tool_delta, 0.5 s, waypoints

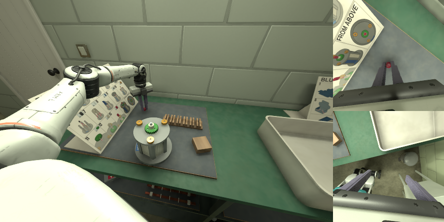R 462 200 -7, 0 100 0, 85 0 -53, 128. L -151 449 607, 0 100 0, 84 0 55, 18. Head 32 38. Camera 490, 0 62 79, 100 0 0

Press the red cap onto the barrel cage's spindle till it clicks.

R500500500500500500500 L348456390500500500482
